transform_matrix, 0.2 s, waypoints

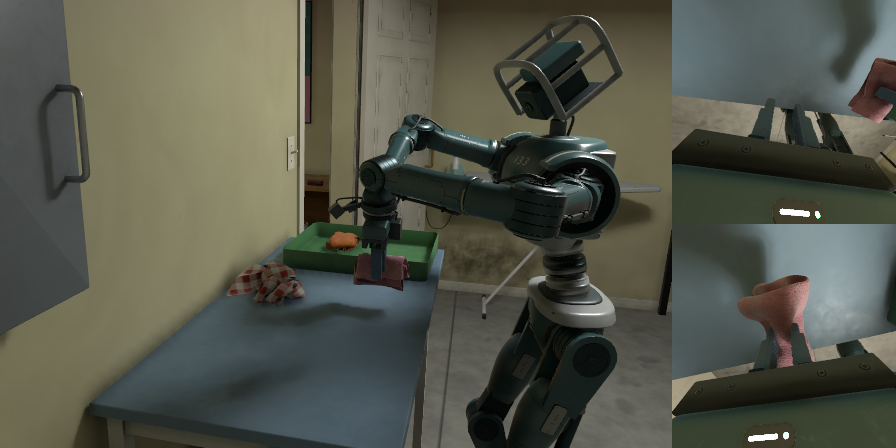R 438 52 118, 1 0 -100, -22 -98 0, 18. L 445 292 182, -2 -17 -98, -16 -97 17, 26. Base. Camera 459 1408 561, 6 -97 -25, -100 -7 2
right matrix: 0.975 -0.222 0.008 0.438 -0.222 -0.975 0.003 0.052 0.007 -0.004 -1.000 0.118; gripper: 0.018
left matrix: 0.987 -0.162 -0.024 0.445 -0.163 -0.971 -0.172 0.292 0.004 0.174 -0.985 0.182; gripper: 0.026
base: 0.000 0.000 0.000

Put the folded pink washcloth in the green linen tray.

right matrix: 0.928 -0.372 0.027 0.457 -0.372 -0.928 0.000 0.015 0.025 -0.010 -1.000 0.127; gripper: 0.010
left matrix: 0.987 -0.162 -0.024 0.446 -0.164 -0.972 -0.171 0.292 0.004 0.173 -0.985 0.182
